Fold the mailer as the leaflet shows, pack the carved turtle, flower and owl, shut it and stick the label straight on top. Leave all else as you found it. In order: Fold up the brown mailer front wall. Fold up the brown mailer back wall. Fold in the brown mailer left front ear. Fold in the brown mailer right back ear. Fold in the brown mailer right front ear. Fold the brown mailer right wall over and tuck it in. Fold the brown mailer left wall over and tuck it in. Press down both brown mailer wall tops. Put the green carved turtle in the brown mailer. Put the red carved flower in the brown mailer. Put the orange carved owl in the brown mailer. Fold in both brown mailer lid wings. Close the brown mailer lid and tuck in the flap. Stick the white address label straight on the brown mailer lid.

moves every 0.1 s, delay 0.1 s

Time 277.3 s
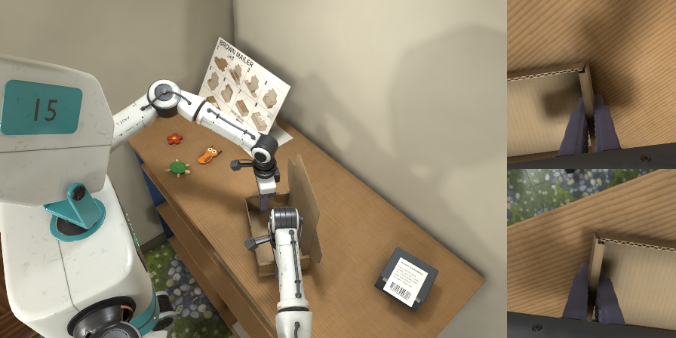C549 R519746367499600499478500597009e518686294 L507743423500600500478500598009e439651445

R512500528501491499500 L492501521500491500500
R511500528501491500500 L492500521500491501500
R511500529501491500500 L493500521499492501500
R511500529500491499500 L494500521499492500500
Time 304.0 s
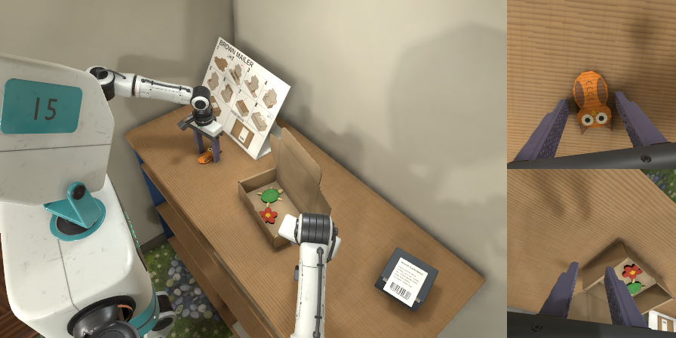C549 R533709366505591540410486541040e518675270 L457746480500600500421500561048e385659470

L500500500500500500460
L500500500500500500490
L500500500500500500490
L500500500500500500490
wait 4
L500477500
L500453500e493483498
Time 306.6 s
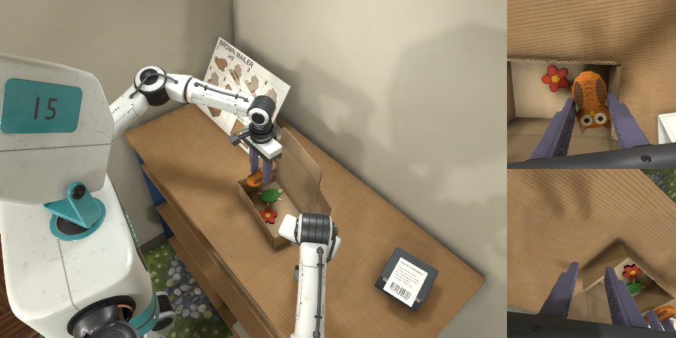C549 R533709366505592540410487541040e518675270 L509718426500600500439500579047e437646445

L538500460500506499500e536508457
L536502461500505500500e533511453
L531514467500504499500e527516458
L524525475500504499500
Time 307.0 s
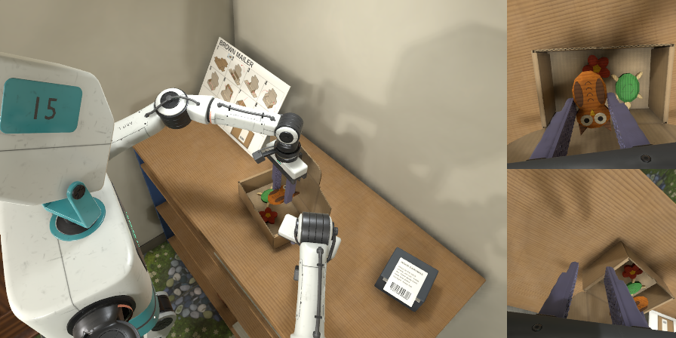C549 R533709366505591540410487541040e518675270 L525720410499600500445500584047e452651425

L514519487
hold
hold
hold
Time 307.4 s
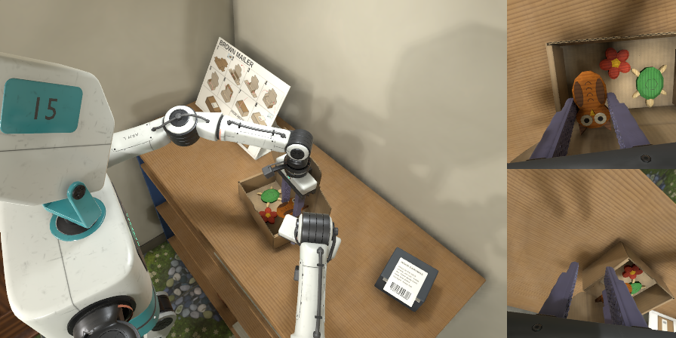C549 R533709366505591540410487541040e518675270 L528725407500600500447500585047e455655420

L500516500
L500533500
L499539500
L500535500
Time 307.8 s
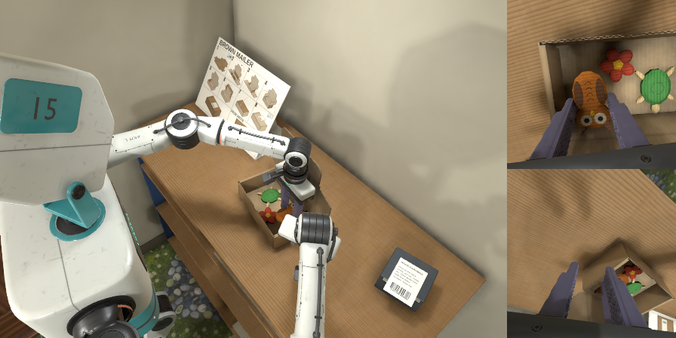C549 R533709366505591540410486541040e517675270 L528736407500600500447500585047e455661421

L500528500
L500520499500501500510
L501510500500501499509e501502499
L500503500
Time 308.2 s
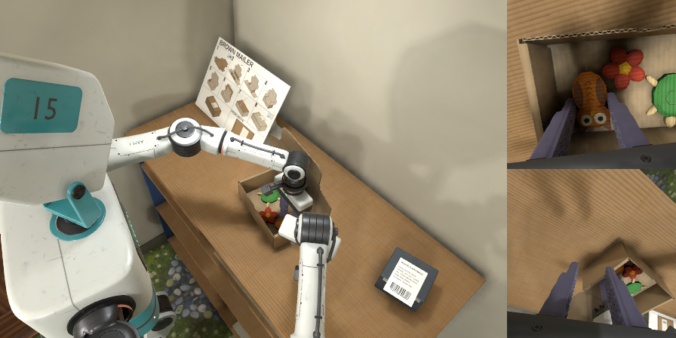C549 R533709366505591540410486541040e517675270 L529746406500600500447500585047e456666420

hold
hold
hold
hold
hold
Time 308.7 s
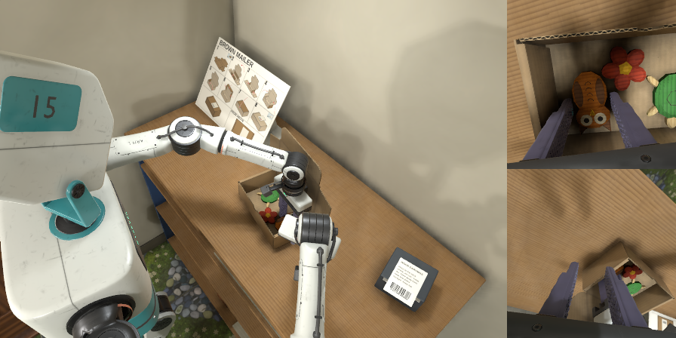C549 R533709366505591540410486541040e517675270 L528745407501600500447500585056e455665421

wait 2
R507497506503494499500 L500478500
R514493512507488497500 L500455500
R516491513509486496500 L499446503
R516491513509486496500 L495450507500502499497e492472510
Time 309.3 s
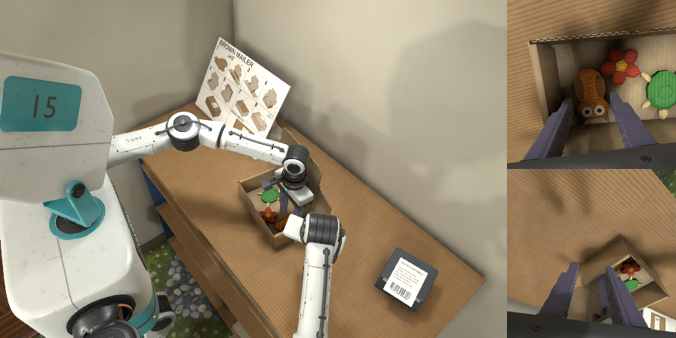C549 R537708370502589546405487530040e517676271 L528733407501600500447501585056e454658422

R516492514508486496500 L488460518499508496500e479470531
R515491514508486496500 L481471528499512493500
R515491514509486496500 L477481534498514491496
R515491514509486496500 L476487535498516490496
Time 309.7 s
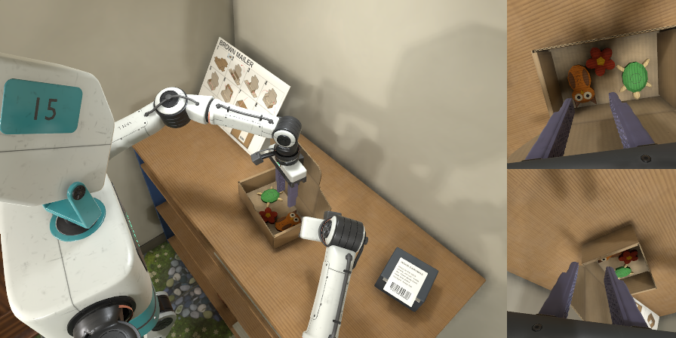C549 R543704376495582557401489507040e518678274 L522717415509600499459505591051e442647440

R516491513509486496500 L476490535498516491500
R516491513508487495500 L475491535498515491497e454500540
R515492513508487495500 L476490535498515491500e452502535
R513491512508487496500 L476490535498516491500e453506530
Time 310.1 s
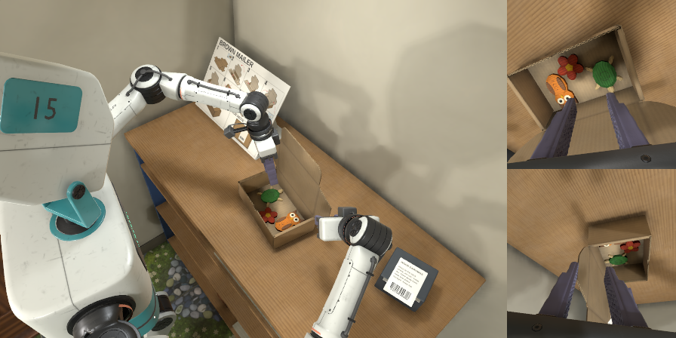C549 R550700381487575565401495485040e519678282 L511713431523597493483511598046e421647458

R509495507505492498500 L476490534498516491500
L475490534498516491495
R500499500500500499500 L475490534498515490500
L477490533499515490500
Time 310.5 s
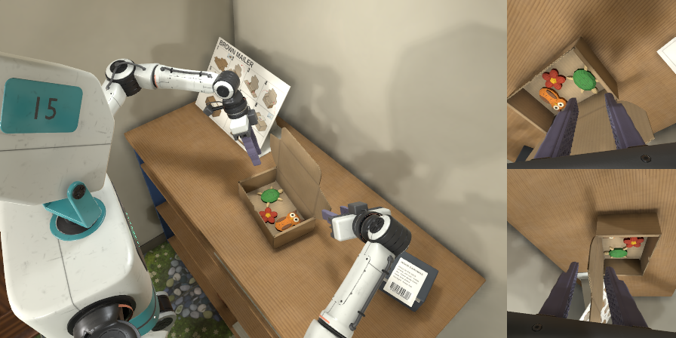C549 R553698384482571568403499475040e519678285 L500708446535592483508515599041e400652468

L484491529499516491500
R501501500 L493491524499516491500
L504493518498516490500
L512493512498516490500
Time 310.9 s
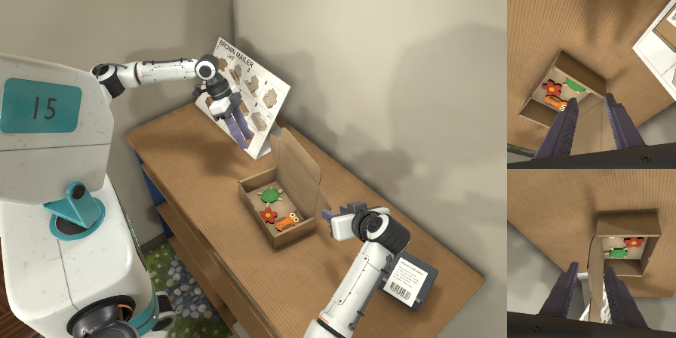C549 R553698384482571568403500475040e519678285 L495704457543586473533513593041e392658470

L516493510499515490500e514503499
L517493509499515490500e516502497
L517494509499515490500
L518494509499515490500
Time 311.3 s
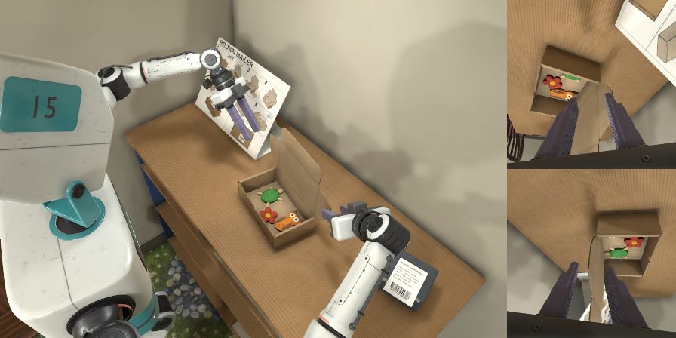C549 R553698384482571568403500475040e519678285 L501701462547578460556509583041e399660469

L518493508499516490500
L516494508499515490500
L510496505499509494500
hold
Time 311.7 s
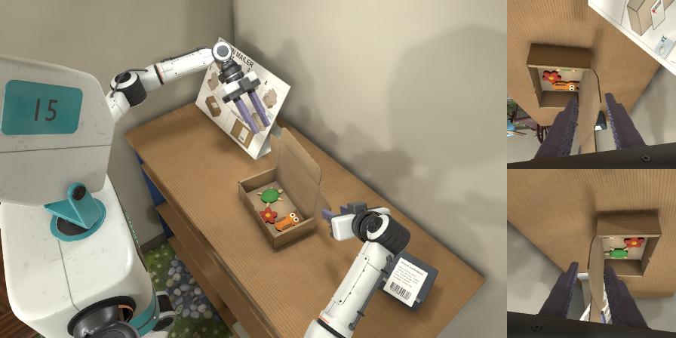C549 R553698384482571568403500475040e519678285 L508698465548571448573501568041e411662465

L500499501
hold
R500502501500500500497 L501502500501499500497
R498509509500500500497 L506509493
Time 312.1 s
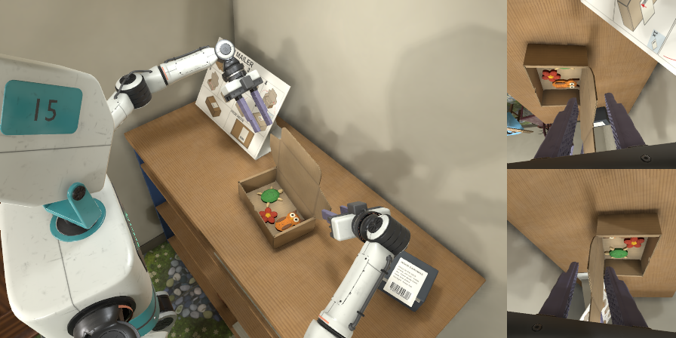C549 R553698384482571568403500475040e519678285 L508698466547571447574501568041e411662465

R495517517 L511518486500500500500
R495522520 L515522484
R495522520500500501497e498507510 L515522484500500500496
R495521520e497507510 L515521483
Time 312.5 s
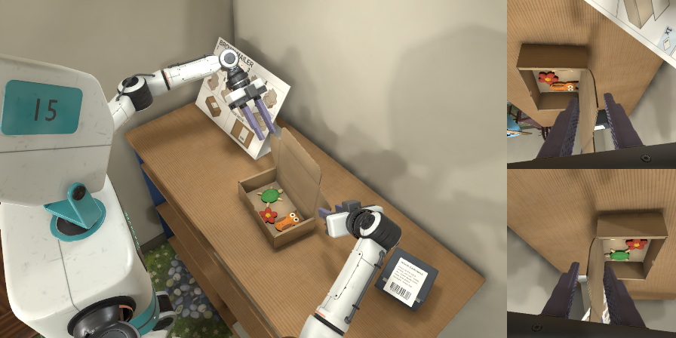C549 R551705391482571568403499475035e519681290 L513705460548571448574501568034e414665465

R495520518501500500494e498508509 L513520484500500500494
R494513510 L506513488
R495504502500500500494 L499504494500500500494
R496499498 L496499498
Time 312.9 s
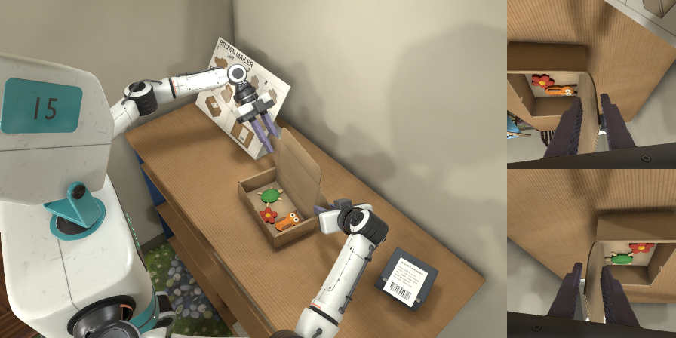C549 R549712397481571568403499475023e518684292 L518712454547571448574501568022e415668464

R498499499500500500494 L498499499500500500494
L500500500
R501500500500500500494 L500500500500500500494
R500500500 L500500500
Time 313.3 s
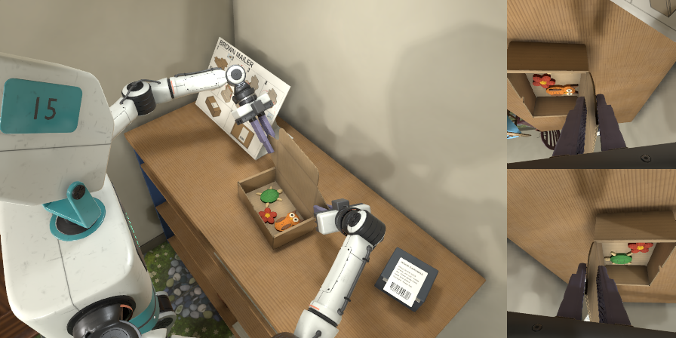C549 R548712397481571568403499475011e518684291 L517712454547571448574501568011e414668464

R500500500500501500497 L500500500500500500497
hold
R500500500500500500497 L500500500500500500497
hold
